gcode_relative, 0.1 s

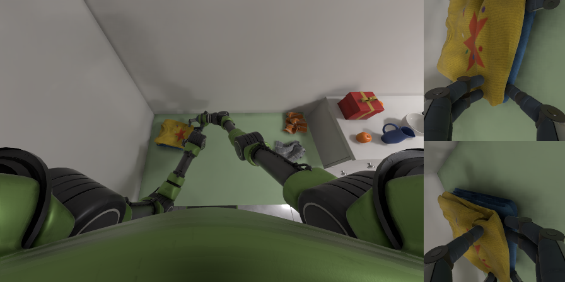R 604 134 844, -2 67 -74, -18 -73 -66, 30, tips 0 -24 146, 12 23 146, -12 23 147. L 472 159 843, 30 62 -73, -1 -76 -65, 31, tips 0 25 146, 12 -23 147, -12 -23 146. Base. Head 0 64. Camera 96 1 1683, 43 0 -90, 0 -100 0

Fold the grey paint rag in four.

T1 G91 G1 X0.0 Y0.0 Z0.0 A0.0 B0.0 C0.0 S30.8
T2 G91 G1 X-0.1 Y-0.7 Z-0.3
